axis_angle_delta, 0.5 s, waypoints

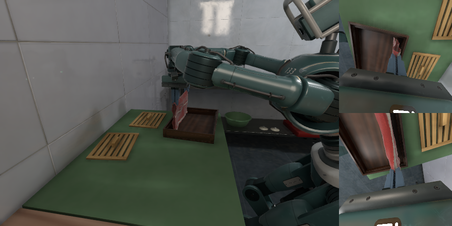R 578 -113 155, 0 0 -100, 98 22 0, 3. L 531 109 156, 1 0 -100, 98 21 1, 2. Base. Camera 169 794 398, 47 -81 -35, -87 -49 -2

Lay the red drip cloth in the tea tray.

right position: -8.3 -1.8 -9.3; rotation: 0.19 -0.98 0.00 8.3; gripper: 0.5
left position: -8.4 -1.8 -9.4; rotation: 0.21 -0.98 -0.01 8.1; gripper: 0.2
base: 0.0 0.0 0.0
